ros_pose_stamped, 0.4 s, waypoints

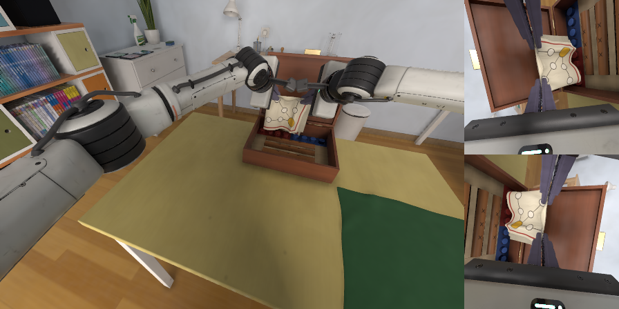R 708 -244 178, 84 -2 -54, 53 -19 83, 4. L 741 -152 178, 71 -44 -55, -53 19 -83, 3. Base. Head 0 42. Camera 154 0 431, 74 0 -67, 0 -100 0
right_pose: {position: {x: 0.7081, y: -0.2445, z: 0.1783}, orientation: {x: 0.679, y: 0.556, z: 0.363, w: 0.313}}
right_gripper: {position: 0.0037}
left_pose: {position: {x: 0.7414, y: -0.1520, z: 0.1777}, orientation: {x: -0.470, y: 0.745, z: -0.426, w: 0.206}}
left_gripper: {position: 0.0033}
base: {forward: 0.0000, left: 0.0000, turn_left: 0.000}
head: {pan: -0.001, tilt: 0.731}

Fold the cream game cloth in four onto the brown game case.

right_pose: {position: {x: 0.6986, y: -0.2425, z: 0.1600}, orientation: {x: 0.690, y: 0.556, z: 0.352, w: 0.301}}
right_gripper: {position: 0.0000}
left_pose: {position: {x: 0.7333, y: -0.1460, z: 0.1596}, orientation: {x: -0.477, y: 0.752, z: -0.411, w: 0.196}}
left_gripper: {position: 0.0000}
base: {forward: 0.0000, left: -0.0001, turn_left: 0.000}
